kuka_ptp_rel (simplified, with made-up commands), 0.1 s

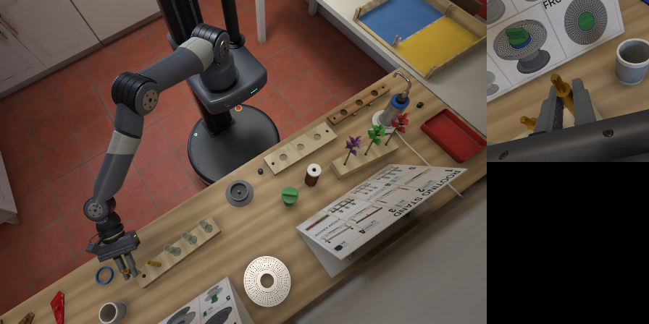R joints 61 73 40 65 42 92, 544 -607 933, 80 -21 -56, -26 -97 0, 14. Torso joints 530. Base. Camera 808 -270 1815, -38 14 -91, 55 83 -10

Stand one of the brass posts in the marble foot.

PTP_REL {A1 0.72, A2 -3.64, A3 4.99, A4 1.20, A5 1.25, A6 -2.95}
GRIP(0.0)
